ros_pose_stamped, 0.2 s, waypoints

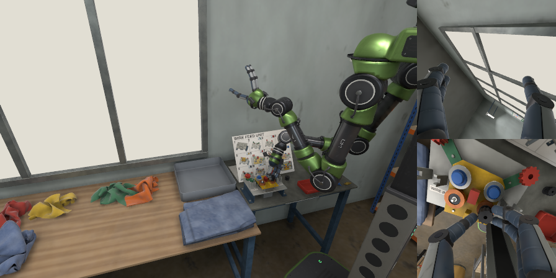R 432 146 137, 0 -1 -100, 13 -99 1, 25, tips 0 -25 145, 12 17 146, -12 17 146. L 561 326 688, 77 16 62, 60 13 -79, 126, tips 0 75 145, 12 -74 147, -12 -74 147. Base. Camera -218 1068 924, 72 -52 -45, -58 -81 -1
right_pose: {position: {x: 0.4315, y: 0.1458, z: 0.1370}, orientation: {x: 0.998, y: 0.066, z: 0.001, w: 0.006}}
right_gripper: {position: 0.0245}
right_thumb: {thumb_x: 0.0000, thumb_y: -0.0247, thumb_z: 0.1448}
right_index: {index_x: 0.0115, index_y: 0.0173, index_z: 0.1464}
right_middle: {middle_x: -0.0115, middle_y: 0.0166, middle_z: 0.1464}
left_pose: {position: {x: 0.5611, y: 0.3262, z: 0.6885}, orientation: {x: -0.340, y: 0.276, z: -0.566, w: 0.699}}
left_gripper: {position: 0.1261}
left_thumb: {thumb_x: 0.0000, thumb_y: 0.0752, thumb_z: 0.1454}
left_index: {index_x: 0.0115, index_y: -0.0740, index_z: 0.1466}
left_middle: {middle_x: -0.0115, middle_y: -0.0740, middle_z: 0.1466}
base: {forward: 0.0000, left: 0.0000, turn_left: 0.000}

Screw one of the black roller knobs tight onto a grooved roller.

right_pose: {position: {x: 0.4326, y: 0.1467, z: 0.1373}, orientation: {x: 0.922, y: 0.387, z: 0.001, w: 0.002}}
right_gripper: {position: 0.0212}
right_thumb: {thumb_x: 0.0000, thumb_y: -0.0217, thumb_z: 0.1448}
right_index: {index_x: 0.0115, index_y: 0.0166, index_z: 0.1461}
right_middle: {middle_x: -0.0115, middle_y: 0.0159, middle_z: 0.1461}
left_pose: {position: {x: 0.5610, y: 0.3263, z: 0.6885}, orientation: {x: -0.340, y: 0.276, z: -0.566, w: 0.699}}
left_index: {index_x: 0.0115, index_y: -0.0741, index_z: 0.1465}
left_middle: {middle_x: -0.0115, middle_y: -0.0741, middle_z: 0.1465}
base: {forward: -0.0001, left: -0.0001, turn_left: 0.000}
